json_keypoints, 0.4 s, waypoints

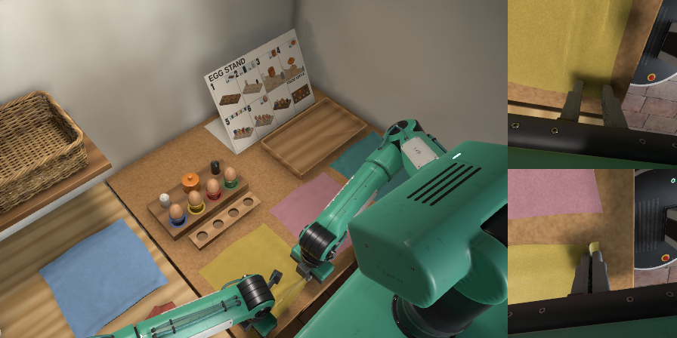R 301 -159 13, 1 0 -100, -100 0 -1, 2. L 305 48 24, -1 0 -100, -100 1 1, 25. Base. Camera 90 266 1070, 44 -43 -79, -69 -72 1
{"right": {"points": [300.0, -159.2, 133.2, 311.7, -159.3, 13.3, 289.5, -159.4, 13.2]}, "left": {"points": [305.5, 47.2, 143.8, 282.2, 47.7, 24.0, 327.3, 47.4, 23.7]}, "base": [0.0, 0.0, 0.000]}

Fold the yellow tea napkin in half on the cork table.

{"right": {"points": [299.7, -159.5, 130.5, 311.8, -159.7, 10.6, 288.5, -159.7, 10.5]}, "left": {"points": [311.4, 45.0, 144.9, 278.4, 45.7, 25.1, 342.5, 45.3, 24.6]}}
